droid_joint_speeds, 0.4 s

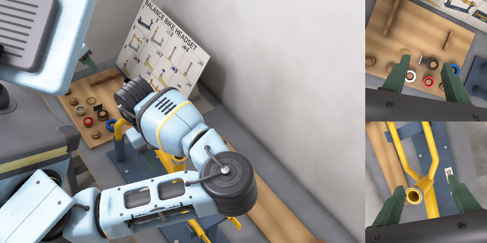R joints 135 45 -96 133 -85 101 16, 381 -219 336, 18 -27 -95, -92 31 -26, 65. L joints 91 60 -69 106 -112 72 40, 559 316 216, 38 -12 -92, -9 -99 9, 48. Torso joints 425. Base. Camera -160 -758 1276, 51 46 -73, 68 -73 2

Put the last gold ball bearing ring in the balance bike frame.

[0.00, 0.00, 0.00, 0.00, 0.00, 0.00, 0.00, 0.41, -0.25, -0.17, -0.21, -0.37, -0.36, -0.20, 0.35, 0.56, 0.000, 0.000, 0.000, 0.000]
